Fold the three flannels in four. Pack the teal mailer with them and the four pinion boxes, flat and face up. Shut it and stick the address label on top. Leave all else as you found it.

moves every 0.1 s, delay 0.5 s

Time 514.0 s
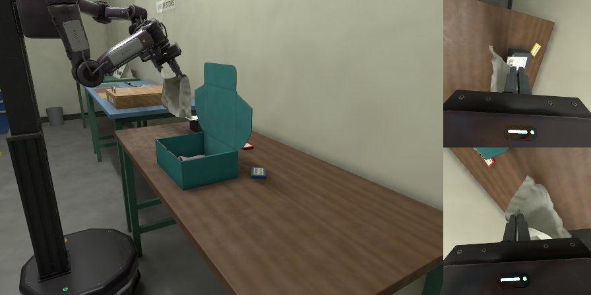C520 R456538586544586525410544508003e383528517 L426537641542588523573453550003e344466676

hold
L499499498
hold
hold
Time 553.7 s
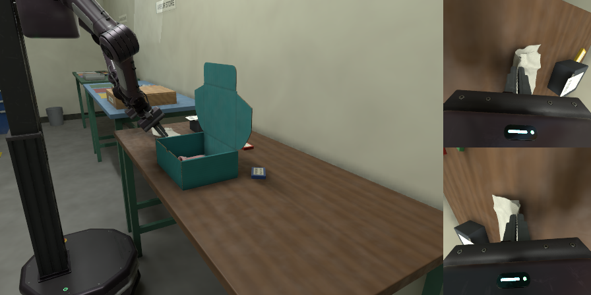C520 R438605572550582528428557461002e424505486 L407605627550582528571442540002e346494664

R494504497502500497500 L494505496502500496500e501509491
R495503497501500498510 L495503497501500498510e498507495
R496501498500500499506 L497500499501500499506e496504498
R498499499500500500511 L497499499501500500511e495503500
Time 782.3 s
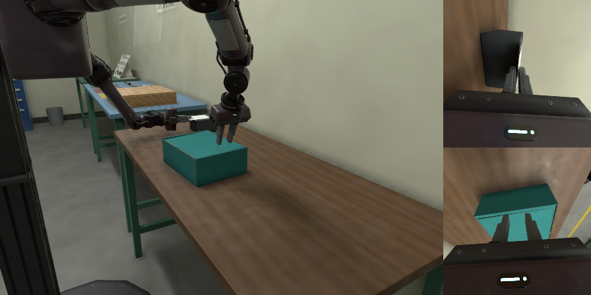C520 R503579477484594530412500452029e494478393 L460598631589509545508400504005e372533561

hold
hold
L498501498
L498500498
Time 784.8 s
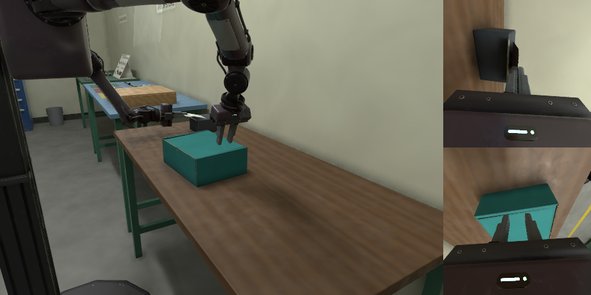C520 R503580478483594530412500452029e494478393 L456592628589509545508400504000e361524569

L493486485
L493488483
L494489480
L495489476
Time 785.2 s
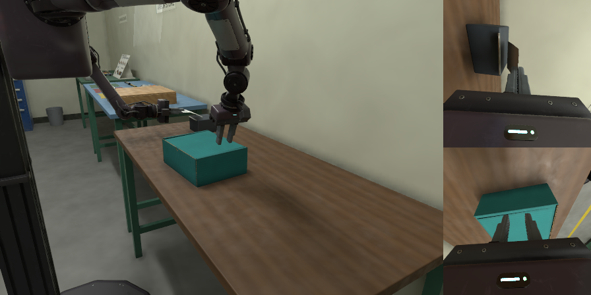C520 R503580478484594530412500452029e494478393 L452585624589509545508400504000e356517573

L496489472
L497489468
L498490466500499500500
L499490463
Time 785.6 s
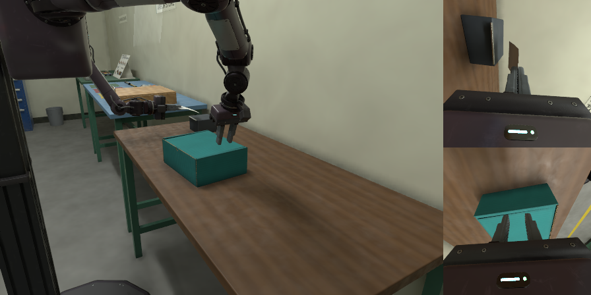C520 R503580478483594530412500452029e494478393 L449580617589509545508400504000e350511575

L500490461
L501491460500499499500
L502493460e506509498
L503494461e509510498
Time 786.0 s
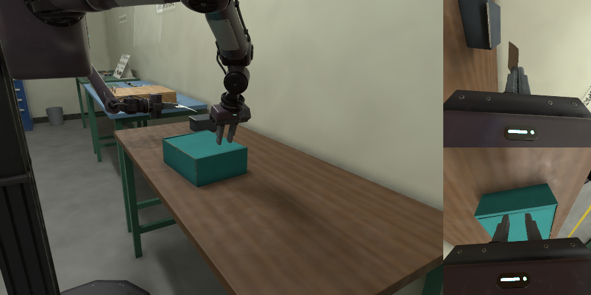C520 R503580478483594530412500452029e494478393 L447575605589509545508400504000e345507575

L505494462501499500500
L505496463
L506497464
L507498466500499499500e503524488
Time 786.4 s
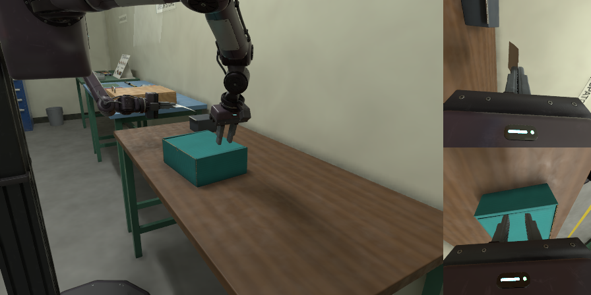C520 R503580478483594530412500452029e494478393 L447572588588509547508400505000e344507575

L508499467e500527483
L507499467500499500500e500527481
L508499466500499500500e500528478
L509500465500499500500e500530474
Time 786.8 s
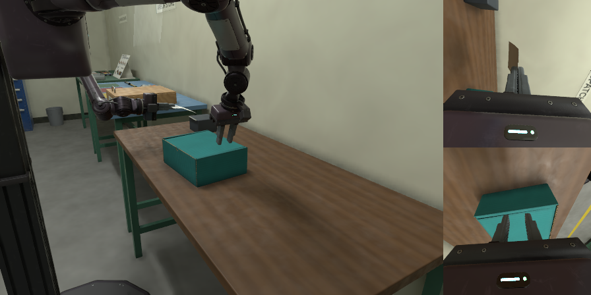C520 R503580477483594530412500452029e494478393 L449570571587510548509400504000e347513573

L510500466500499500500e500530470
L510500466500498499500e500529467
L510500466e501528464
L511499467500499500500e500525462
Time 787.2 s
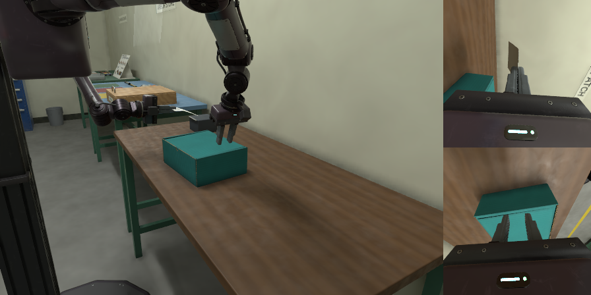C520 R503580477483594530412500452029e494478393 L453569557587509549508400504000e348524566

L511499469500499500500e500522461
L510500470500499500500e501519460
L510501472500499500500e502517459
L511500474500499500500e504514462
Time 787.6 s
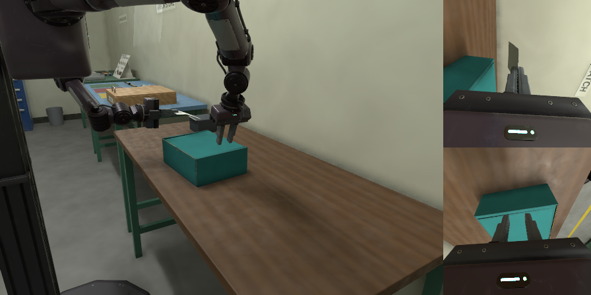C520 R503579477483594530412500452029e494478393 L457570541585509551508400505000e347537553

L510500476500499500500e509510470
L510501478500499500500
L511504479
L511506480499500500500
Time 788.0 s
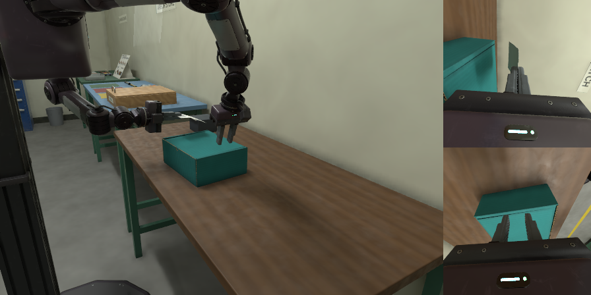C520 R503580477483594530412500452029e494478393 L462570528584509553508400505000e346547536

L510507480499500501500e511505476
L509507482e507503472
L507507484500499500500
L505507487
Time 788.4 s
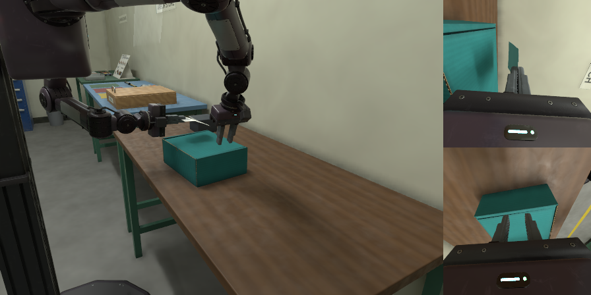C520 R503580477483594530412500452029e494478394 L468570517583509554508400505000e349552522

L504505490499500501500
L502502495
hold
L499500500
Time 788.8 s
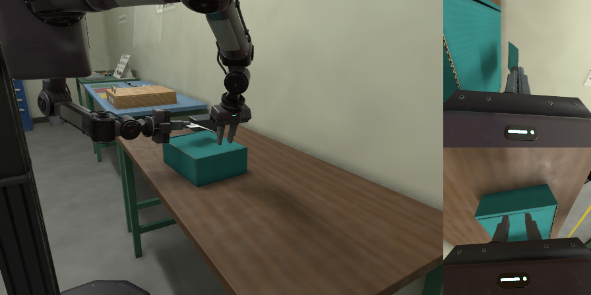C520 R503580477483594530412500452029e494478394 L472574509583510555509401505000e354554511

hold
hold
R499499502500497499500 L499501501
R498498505499494498500 L499502501
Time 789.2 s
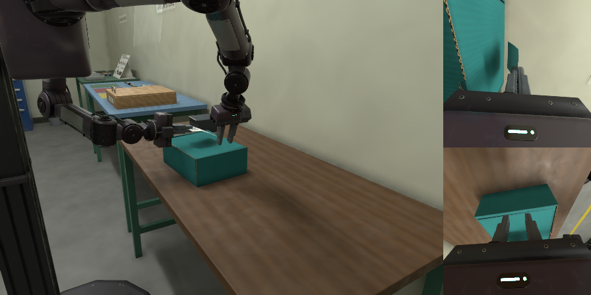C520 R503580477483594530412500452029e494478394 L474576505583511555509401506000e356554506

R498497507499492498500 L500503502
R498497508499490497500 L500504502499500501500
R498497509499488496500 L501504502
R497497510499487496500 L501505502499500501500
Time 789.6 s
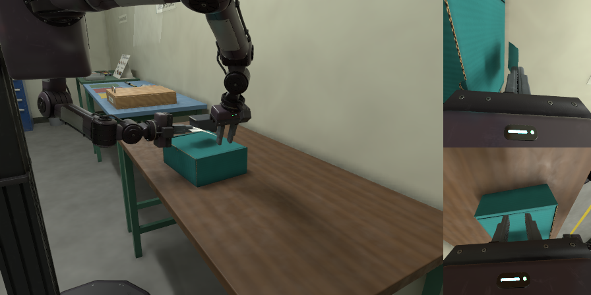C520 R503580477483594530413500451029e494478394 L474576505583511555509401506000e356554506

R497497510499486496500 L500505502499500501500
R497497511499485496500 L500505502499500502500
R497497512499484495500 L500505502
R497496513499484495500 L499505501499500501500
